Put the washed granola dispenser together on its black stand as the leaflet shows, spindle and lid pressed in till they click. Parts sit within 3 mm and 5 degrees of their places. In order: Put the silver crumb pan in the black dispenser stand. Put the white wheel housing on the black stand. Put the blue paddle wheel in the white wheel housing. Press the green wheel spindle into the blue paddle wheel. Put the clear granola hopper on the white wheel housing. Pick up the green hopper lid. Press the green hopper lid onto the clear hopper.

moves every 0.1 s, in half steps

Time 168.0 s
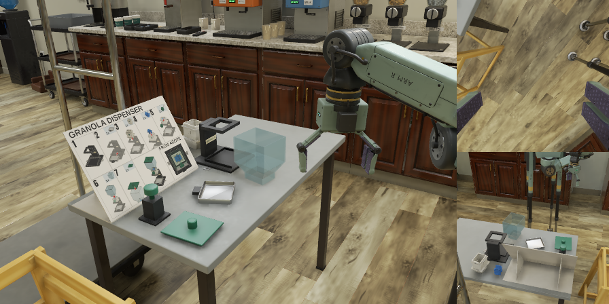C525 R551597429497600496600504504120e611562367

hold
R495498506503500500500
R486496515510498500500
R473490527520496503500
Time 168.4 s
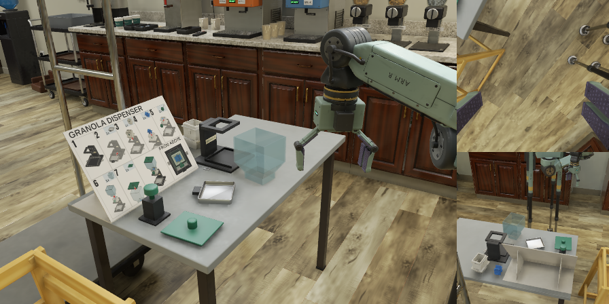C525 R549596432496600501600504505120e610562367

R463486540528496504500
R454482549534494505500
R447482556538494504500
R446482558541494505500
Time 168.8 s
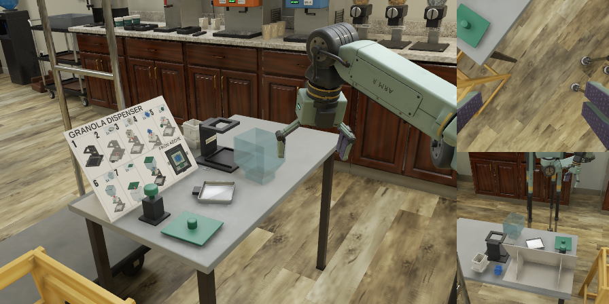C525 R539593442493597524599505510120e603567367

R446480558540494507500
R446478558540492507500
R447478556539492506500
R446480558542492506500
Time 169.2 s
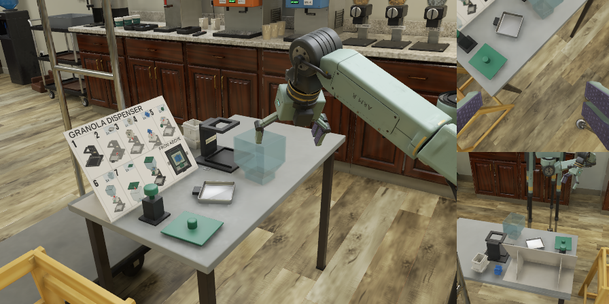C525 R527588454487586550598505517120e595576367

R446478558542494506500
R446478558540494507500
R446478555539492506500e469548508
R447480556540492507500e470550510
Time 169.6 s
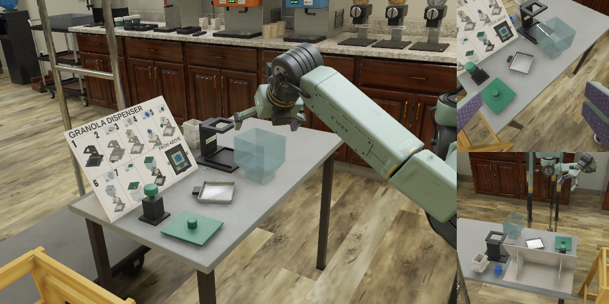C525 R516584466481567571597503523120e587586369

R446480555540492507500e471552511
R448478554539494506500
R450480550536494505500
R458482544532494506500
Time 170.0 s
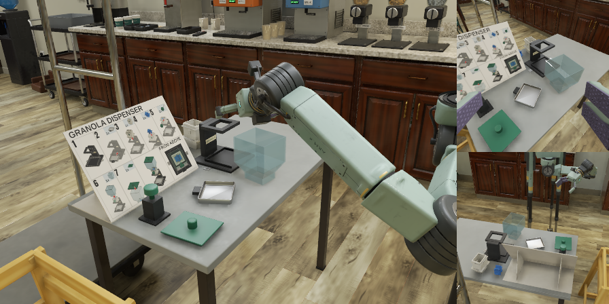C525 R506580475476548584596501527120e580596372

R469488533524494505500
R483492517514496502500
hold
hold
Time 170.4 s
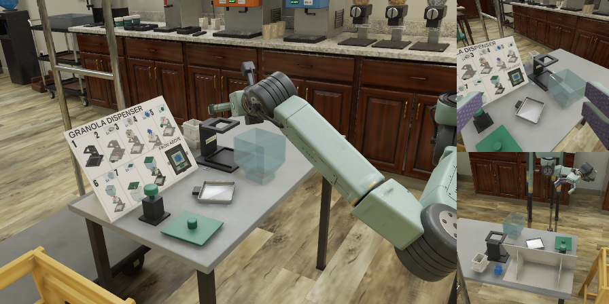C525 R501578480473538589595500530120e577601374

R500504500501500502460
R494514509500500500460
R486528518498502501460
R477548532497506500460
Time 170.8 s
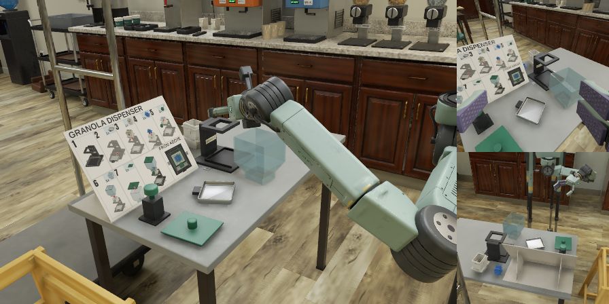C525 R500582482473538589596500529107e576602375

R468566541494508499460
R464578549492512499460
R462582553492514499460
R460586557492514499463
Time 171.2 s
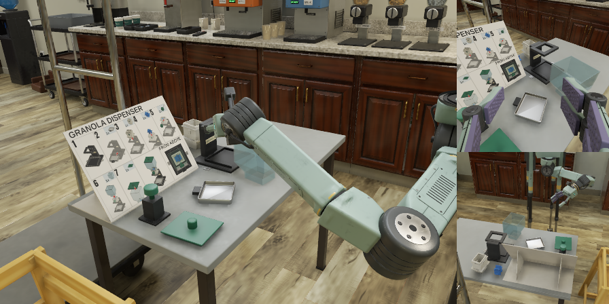C525 R492598493482543589598500519071e567607382

R459588555492514499500
R460586554492514499500
R460586554490514500500
R460584554490512500500
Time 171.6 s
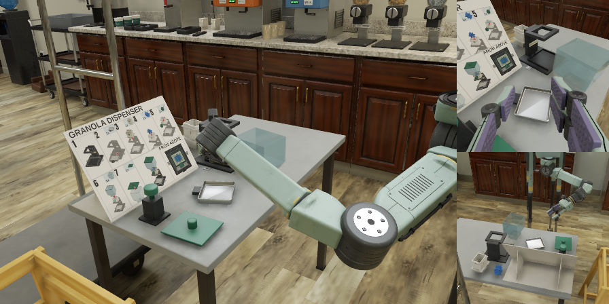C525 R483616504492548587600500509048e557612394

R459584553490512500500
R459588555490514500500
R459586555491514502500
R460584554491514502500
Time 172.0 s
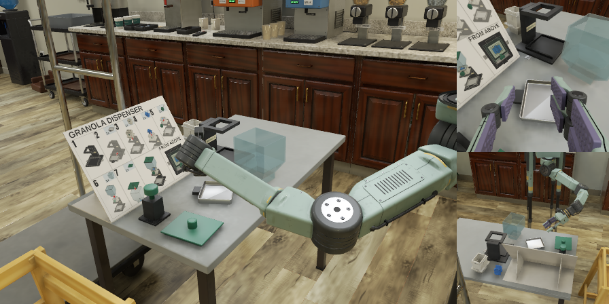C525 R475634515502554584600501498048e548615409

R460584554491512502500
R461582551491510502500
R464574546491508502500
R472558536494506502500
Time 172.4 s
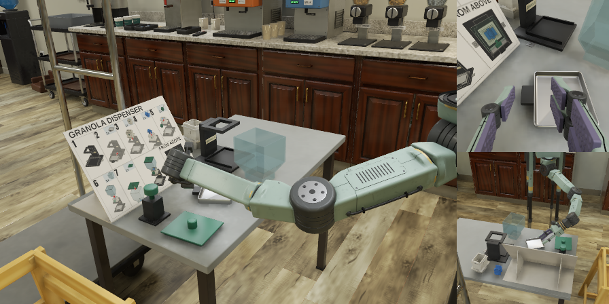C525 R468649525508558581600500490048e541617429

R481538524
R488518511
hold
hold
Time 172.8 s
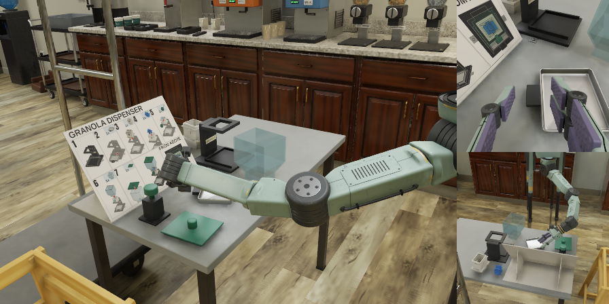C525 R465654528508559580599501489048e539618435

hold
hold
R502510506
R505522514
R505536521
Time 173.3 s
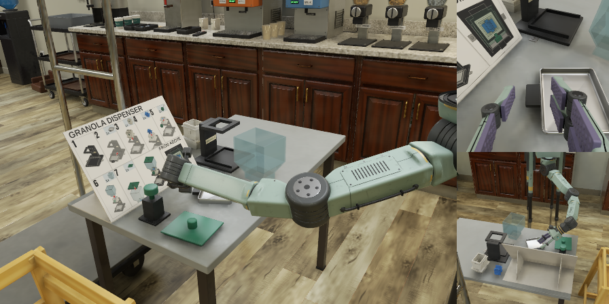C525 R465656529508559580599501489048e540619436

R503540520502500499500
R501536519
R502526513
R500512507
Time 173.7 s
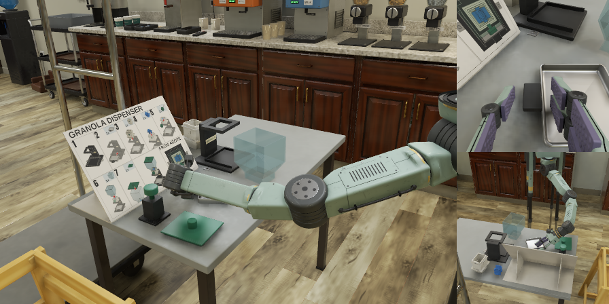C525 R466663533509558581599500489048e540622440

hold
hold
R500502500500500500460
R500502500500500500460
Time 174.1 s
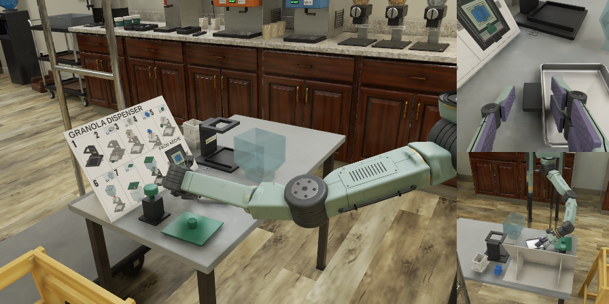C525 R466664533509558581599500489047e540622440

R500502500498500501460
R500502500498500501460
R500504500500500500465
hold
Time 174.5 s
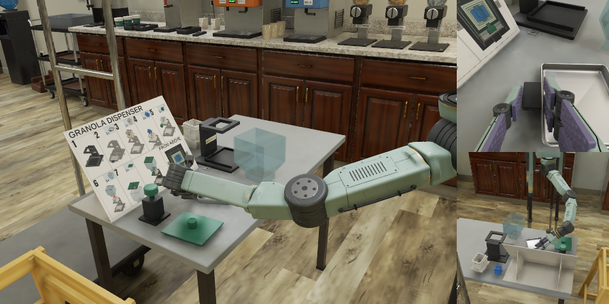C525 R466664533509558581599500489028e540622440

hold
hold
R500502500
R500494500
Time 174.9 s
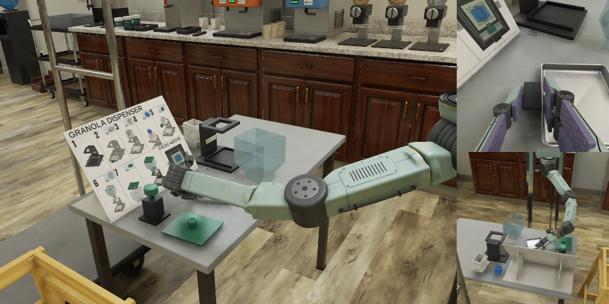C525 R466664533509558581599500489027e540622440

R500486500
R498470501
R500460500
R500462500
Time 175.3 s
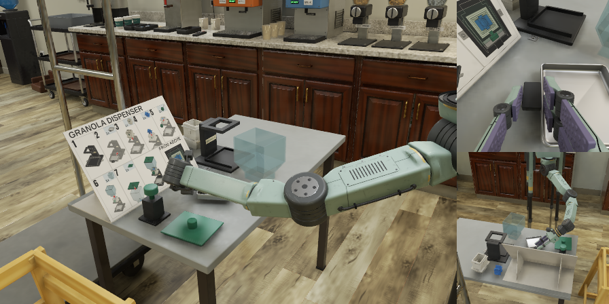C525 R466659533509559581599501489027e539619439

R500474500
R500484500
hold
hold
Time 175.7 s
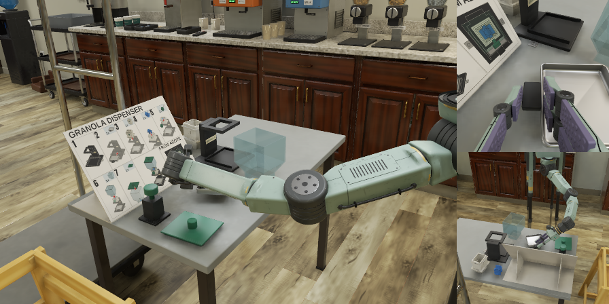C525 R466655533508559581599501489027e539618438

hold
R505490486500498500500
R510476473500492500500
R511466462500480500500
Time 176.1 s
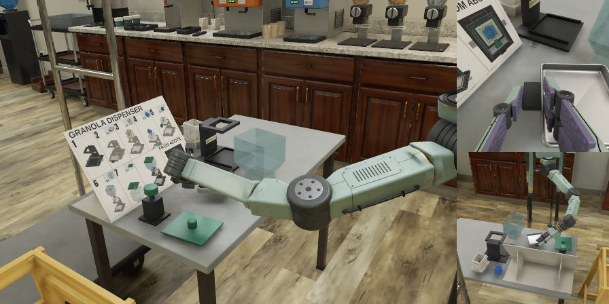C525 R467652530505559581600501493027e540618433

R512462459499470498500
R514458455500464497500
R516456454502462499500
R516458454502462499500
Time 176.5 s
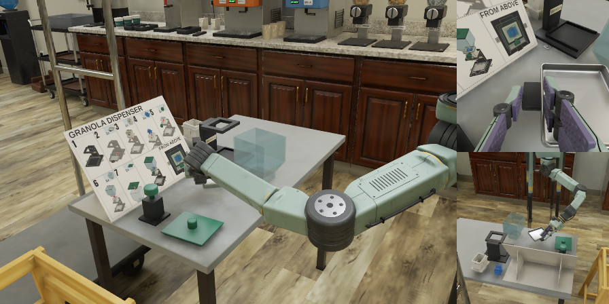C525 R470644520483559579598501520027e546616413

R516456454502460499500e533450416
R514458452500460497500
R516458451500462497500
R516458454500462497500
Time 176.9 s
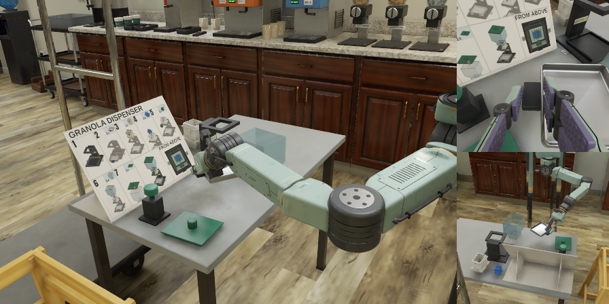C525 R473635510462558572588500547027e553604397

R517458453499460498500
R516458454499462498500e529448461
R514458452502460499500
R514458452502460499500
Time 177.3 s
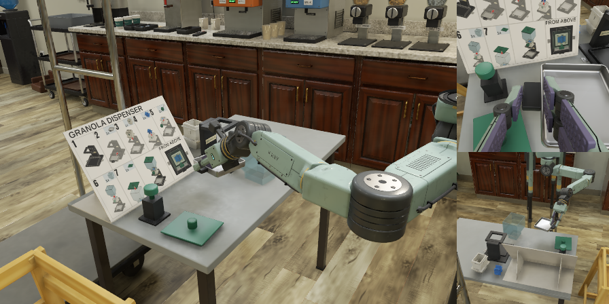C525 R477626500443558558571500571027e559593389

R514458452502460499500
R514458452502460499500
R514458452500460500500
R514460452499460498500
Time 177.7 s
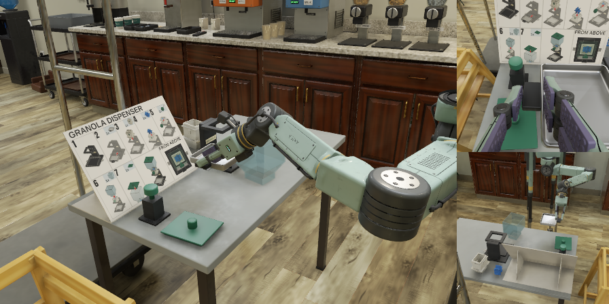C525 R480618491430558542551500586027e563589385

R515462457500464497500
R513468463500476497500
R509474468500486500500
R506484481
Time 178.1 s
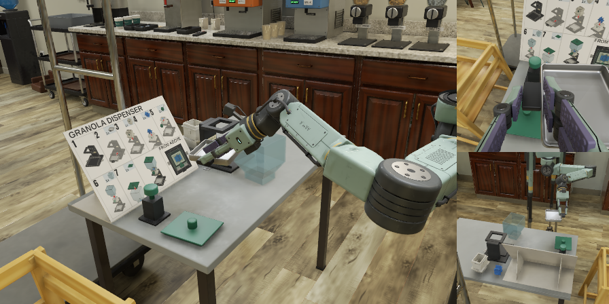C525 R483611483423558528534500594027e565585383

hold
hold
R500500500
hold
B500499500
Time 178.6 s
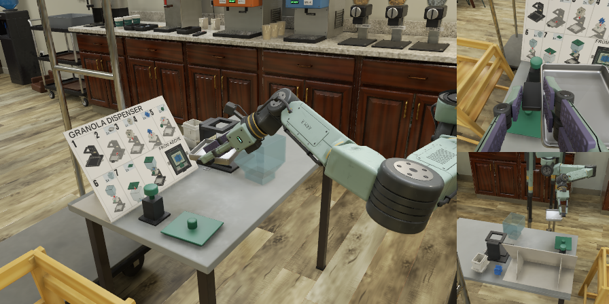C525 R483611483423558528534500594027e566584383

B501496500
B502493500
R498500501500498500500 B502490500
B503487500
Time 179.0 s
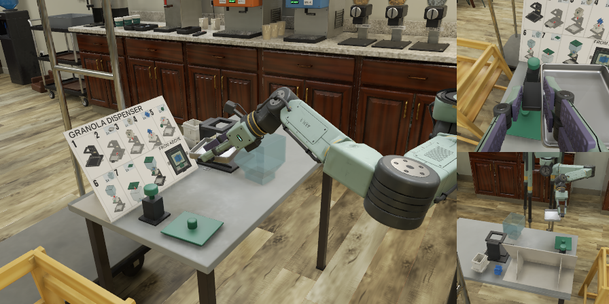C525 R483611486423558527533500594027e566584386

B503483500
B504481500
B505478500
B506476500
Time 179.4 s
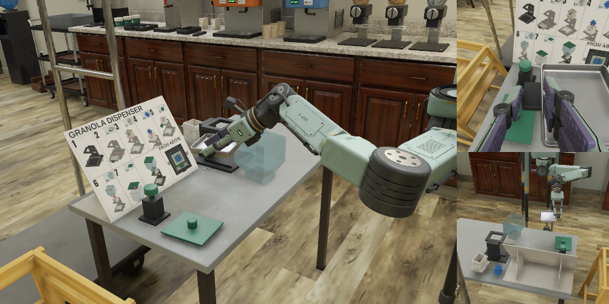C525 R483611494423558527533500594027e566584394

B506473500
B506471500
B507469500
B507467500
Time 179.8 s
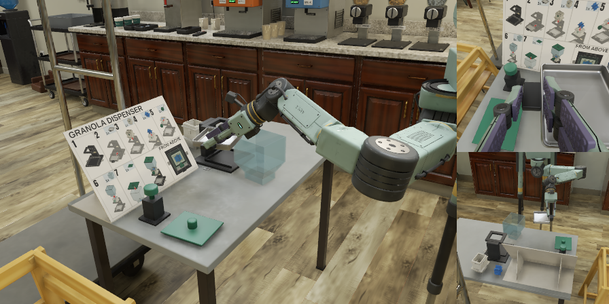C525 R483611507423558527533500594027e566584406

B508465500
B508463500
B509461500
B509458500
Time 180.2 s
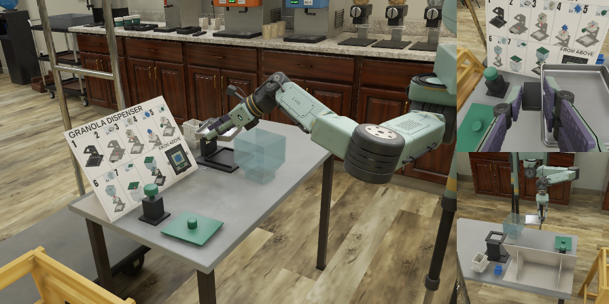C525 R484611523423558527533500594027e566584422

B509457500
B509456500
B510455500
B510454500
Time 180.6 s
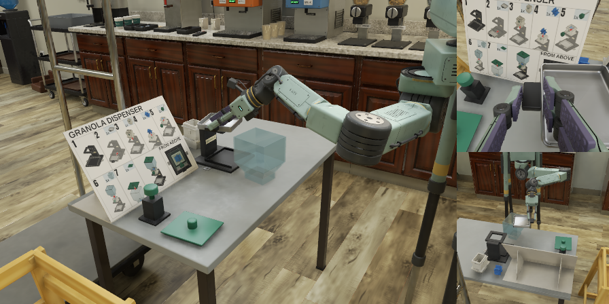C525 R484611542423558527533500594027e567584441

B510454500
B511453500
B511452500
B511452500
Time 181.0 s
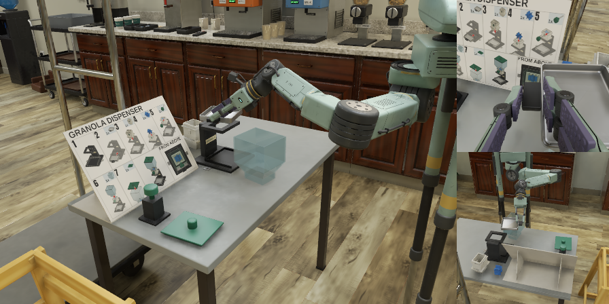C525 R484611563423558527533500594027e567584461

B510453500
B510453500
B510453500
B510453500
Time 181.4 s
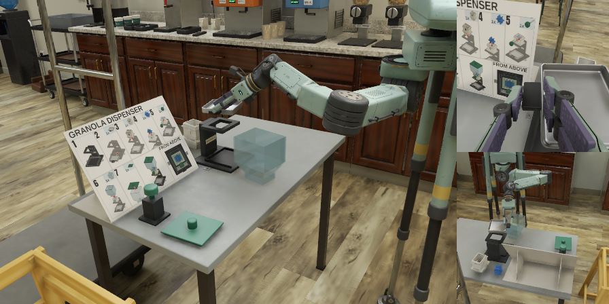C525 R485611580423558527533500594027e568584481

B510454499
B510456499
B510457500
B509458501
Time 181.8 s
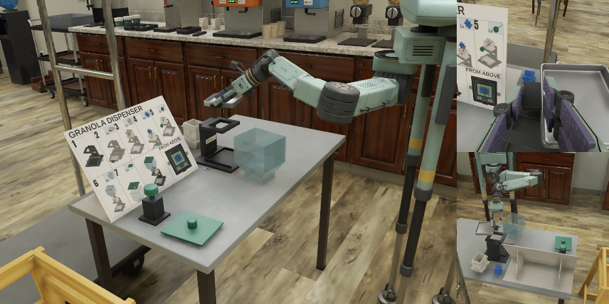C525 R485611602423558527533500594027e568584500

B509460500
B508462500
B508463500
B508465500
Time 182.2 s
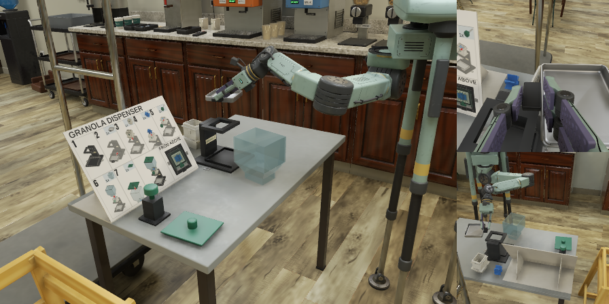C525 R486611618423558527533500594027e568584517

B508466500
B507469500
R502500499 B506472500
B505474500
